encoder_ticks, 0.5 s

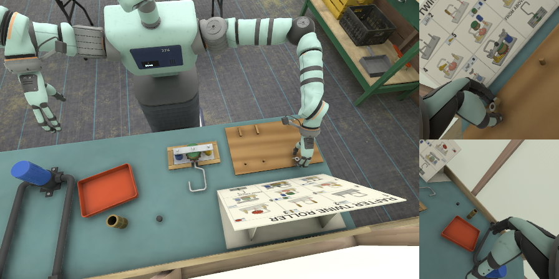R joints 141 99 -86 126 -114 101 -153, 449 -254 1096, 0 0 -100, 100 0 0, 81, tips 13 -10 103, 18 89 104, 3 90 105. L joints 89 97 -90 91 105 -40 24, 587 473 843, 0 0 -100, -100 5 0, 29, tips 13 -19 104, 20 -60 106, 6 -60 106. Torso joints 137. Base. Camera 821 86 1545, -46 9 -88, 16 99 2
3657,3173,1064,3483,756,3196,304,81,13,-10,103,18,89,104,3,90,105,3064,3155,1025,3083,3247,1598,2317,29,13,-19,104,20,-60,106,6,-60,106,137,0,0,2048

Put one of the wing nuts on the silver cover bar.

3657,3173,1064,3483,756,3196,304,81,13,-10,103,18,89,104,3,90,105,3064,3155,1025,3082,3247,1597,2317,12,13,-26,104,20,-49,106,6,-51,106,137,0,0,2048
